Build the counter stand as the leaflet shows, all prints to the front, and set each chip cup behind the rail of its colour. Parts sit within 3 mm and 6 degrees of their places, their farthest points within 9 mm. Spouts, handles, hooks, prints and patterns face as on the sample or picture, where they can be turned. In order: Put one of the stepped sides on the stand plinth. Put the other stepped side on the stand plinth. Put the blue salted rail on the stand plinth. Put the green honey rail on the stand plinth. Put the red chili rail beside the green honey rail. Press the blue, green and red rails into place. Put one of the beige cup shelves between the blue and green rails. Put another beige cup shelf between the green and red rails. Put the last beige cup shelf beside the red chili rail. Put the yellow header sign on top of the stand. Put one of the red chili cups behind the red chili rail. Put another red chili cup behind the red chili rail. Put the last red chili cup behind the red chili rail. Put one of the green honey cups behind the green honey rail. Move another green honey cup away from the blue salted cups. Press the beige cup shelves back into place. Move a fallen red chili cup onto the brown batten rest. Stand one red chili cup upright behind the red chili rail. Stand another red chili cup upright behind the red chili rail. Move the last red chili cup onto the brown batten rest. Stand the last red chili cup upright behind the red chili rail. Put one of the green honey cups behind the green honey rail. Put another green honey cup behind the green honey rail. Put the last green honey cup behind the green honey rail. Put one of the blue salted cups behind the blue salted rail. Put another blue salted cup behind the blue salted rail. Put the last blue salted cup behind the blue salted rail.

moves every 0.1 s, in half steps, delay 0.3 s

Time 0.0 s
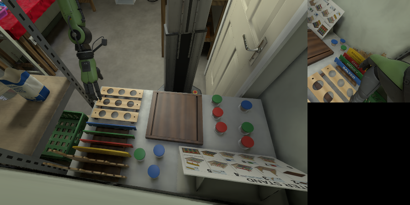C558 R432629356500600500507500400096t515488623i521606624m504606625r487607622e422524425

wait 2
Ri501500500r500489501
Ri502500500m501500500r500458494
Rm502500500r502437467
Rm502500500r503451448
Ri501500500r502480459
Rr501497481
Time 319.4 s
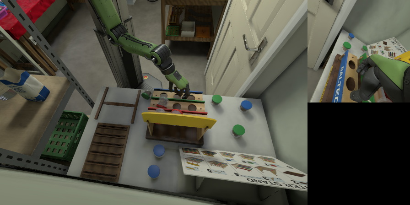C558 R524653360493599488585500447056t515511624i524582625m506582626r490540566e451611424

hold
R502512502
R502524502
R502530502
R502528500
R500522502
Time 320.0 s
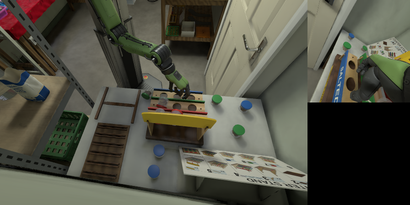C558 R524654360493599488585500447056t515511624i524582625m506582626r490540566e451611424

R497516504500500500500
R495518505502500502500
R495522505i500501500
R495526505
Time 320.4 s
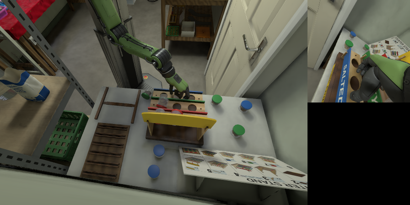C558 R524658360493599488585499448056t515511624i524581625m506582626r490540566e451611425

R495528505
R493526505
R493526505503500505500
R493528505t502499501i501500501
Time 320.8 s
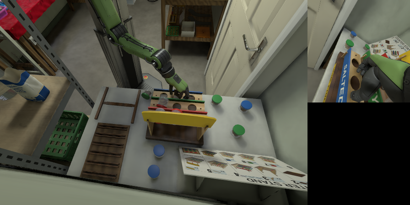C558 R524660361494599488585499448055t514512624i523582625m506582626r490540566e451611425

R493528503
Rt502499500
R493530505503500505500
hold
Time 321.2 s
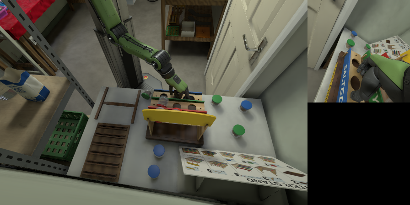C558 R524661361494599488585499448056t514512624i523582625m506582626r490540566e451611425

hold
Rt503499501
Ri502501501
Rt504499501
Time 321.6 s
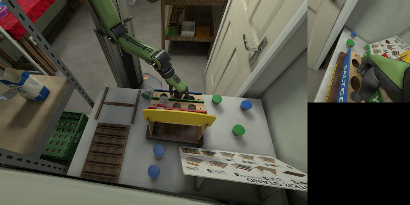C558 R524661361494599488585499447056t514512625i523582626m506582626r490540566e451611425

Ri503501500
Rt504499500
hold
R493528503t504499500
R496518501t505499500
R498504500502500502500i502501501
R498486500
R500468500t501500500
R507450495502504498500t497501500i499500500
R516446490507510495500
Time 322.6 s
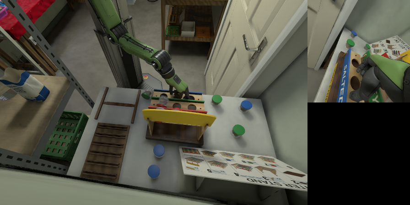C558 R524660361494599489585499447057t518510624i525583626m506582626r490540566e450611426

R533452475512518492500t497501500i498499499
R547462463514524490500
R551478452514526488500
R547494449514528488500
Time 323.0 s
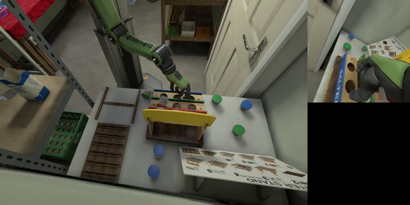C558 R527651360496600492582499443057t516511624i525583626m506582626r490540566e454609422

R540502452514528488500
R535506457512526488500
R525512470510520491500
R515516484507512495500
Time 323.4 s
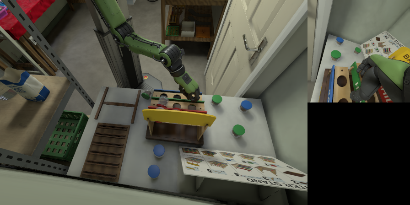C558 R537647351503600503570500428056t515512624i524582625m506582626r490540566e463603412

R503518494504506499500
R498518502
R493520503
R493524505
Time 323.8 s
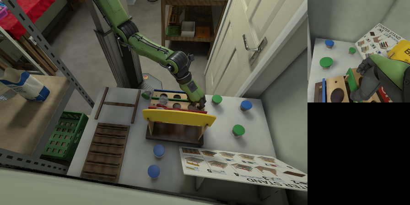C558 R542650346509599509560502420056t515512624i524582625m506582625r490540566e467599408

R493522505
Rm500501501
R497512504
R500502500m499501502
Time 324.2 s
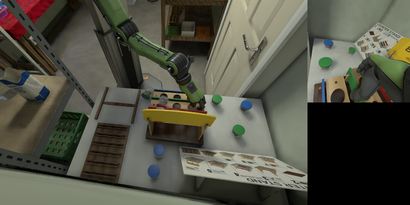C558 R542651346510599508560500420055t515512624i524582625m507582624r490540566e466599409

R500492500m499501502
R500486500
R502488500500500500500
R502492500m500500499
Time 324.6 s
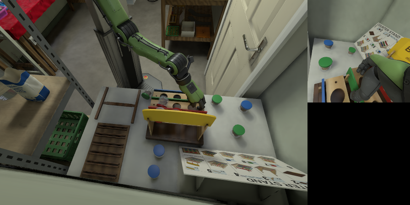C558 R542650346509599508560501420056t515511624i524582625m507582625r490540566e466599408

Rm500499499
hold
hold
R500486500
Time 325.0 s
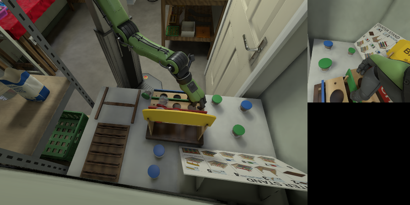C558 R542648345509599509560501420056t515511624i524582625m506583625r490540566e466599408

R498470500
R490452486497498504500
R483444471495496507500
R480450450492498509500
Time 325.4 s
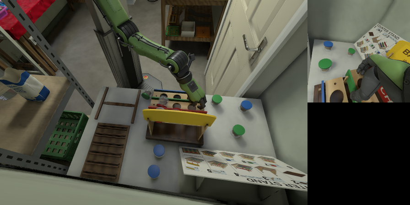C558 R542646345509599509560501420056t515511624i524582625m506582625r490540566e466599408

R480466436492498509500
R485490431492500509500
R492508436493500505500
R497524457495500503500
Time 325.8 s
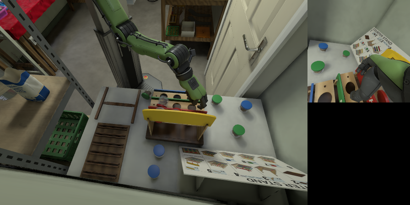C558 R538636336503600504561501421056t515511624i524582625m506582625r490540566e467595402

R499528480
R499524496
R496520501
R495520505
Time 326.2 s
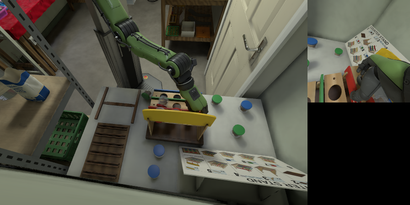C558 R537640327500600501561500421056t515511624i524582625m506582625r490540566e469590396

R493524505502500502500
R495524505m500500501
R495520503
R498510502i500499501
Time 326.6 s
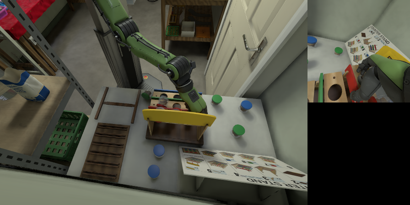C558 R537641327501600499561498421056t515511624i524583625m506583625r490540566e468591396

R500496500
R501482504502498502500
R500470512500496502500m500500501
R502470537497490504500
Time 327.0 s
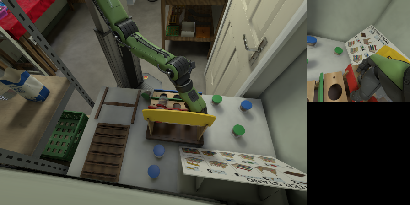C558 R537641327501600500561499421057t515511624i524583626m506583625r490540566e468591396

R502480559497484504500m500500499
R506502576501482504500m500500499
R507518578503482505500
R511534583507480505500
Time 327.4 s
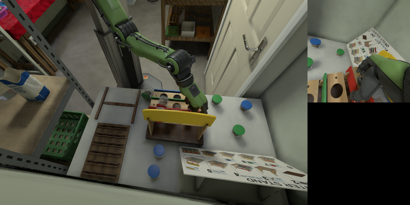C558 R537636333499600498567499425056t515511624i524582626m506583626r490540566e467595401

R510542585507480505500
R512546585508482503500
R513546581506482501500
R516548578504482501500
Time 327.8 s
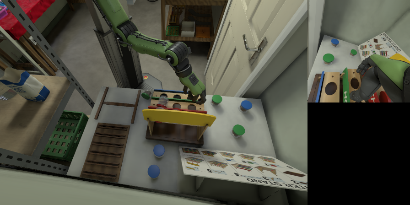C558 R538642350496600501576504435056t515511624i524582626m506583625r490540566e466601411

R515552569504484501500
R512550549502488500500
R506542525
R500530510500498500500
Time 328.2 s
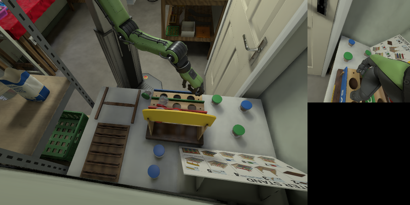C558 R541652366495600504584507446056t515511624i524582626m506583625r490540566e466604421

R497522504
R495518503500500502500
R493524505i500501500
R493524505503500505500
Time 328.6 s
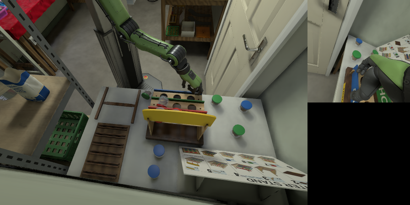C558 R542658369495600504585506448056t515511624i524581626m506583625r490540566e465605423

R493522503i501501500
R496510499
R498498498503500505500
R494488499502502502500
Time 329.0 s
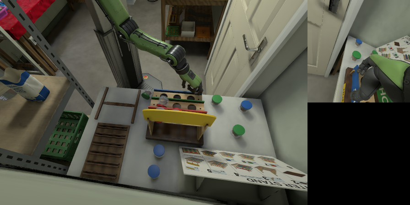C558 R542658369496600503585505448056t515511624i523582625m506583625r490540566e465605424

R484478501500504498500
R459480505499510496500
R434490509497514495500
R419498511497514495500
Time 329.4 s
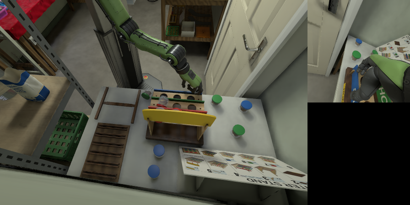C558 R540656369496600504584506447056t515511624i524583625m506583625r490540566e464606425

R415500512498514498500
R413502512498514500500
R415502510498514500500
R416504508498514502500
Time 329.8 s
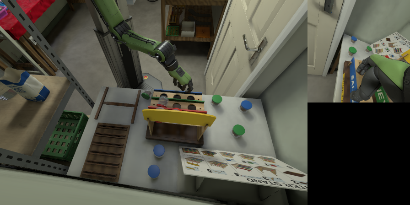C558 R525655372499600502579502438056t515511624i524583625m506583625r490540566e450612431

R416506508498514502500
R418510507498514500500
R426514506498514500500
R446524505500512500500
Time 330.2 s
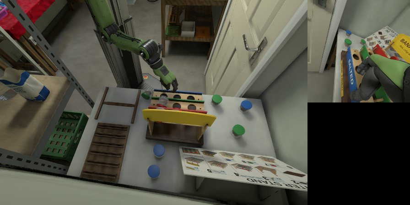C558 R508655374499600500572501431056t515511624i524583625m506583625r490540566e434615437

R469530503500508498500
R486528500502504500500
R496522501
R498518502
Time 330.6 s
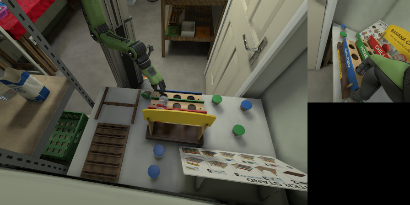C558 R496660375500600500566500425056t515511624i524583625m506583625r490540566e423615439

R493522505
R493522505503500505500i500501500m500501501
R495520503
R500510500505500505500
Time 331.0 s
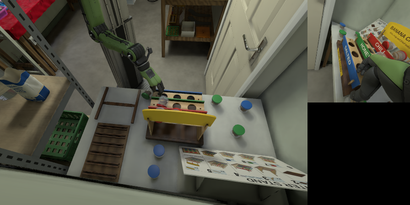C558 R495661375502600499565498424056t515511624i524582625m506582624r490540566e422615440

R502500498503500505500
R502488498i499499501
R502480500
R502482500
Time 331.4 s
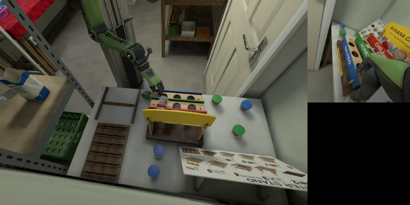C558 R495661375501600499566499424056t515511624i524583625m506582625r490540566e422615440

hold
hold
hold
R500490500
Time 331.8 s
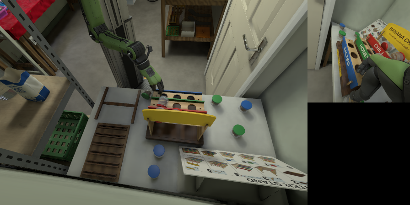C558 R495658375500600500566500424056t515511624i523582626m506583626r490540566e422615439

R500480502500498502500
R497474506497490508500
R494476509494480513500
R489478514493474517500
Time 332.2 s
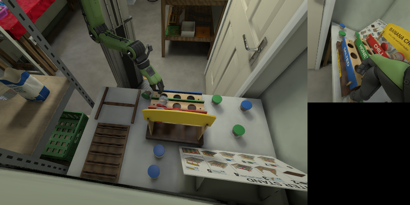C558 R495656375499600500566500425056t515511624i523582626m506583626r490540566e422615439

R485476520493472519500
R480474525495472519500
R477474529495470519500
R475476530497470520500
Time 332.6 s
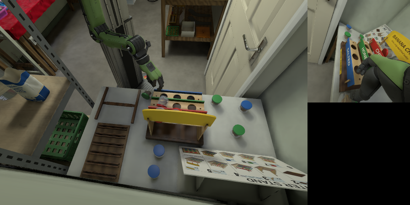C558 R493651377489599494577505437056t515511624i523582626m506583626r490540566e423615440

R475476530497470520500
R474476532499470520500
R472476534499470520500
R472478536501470518500
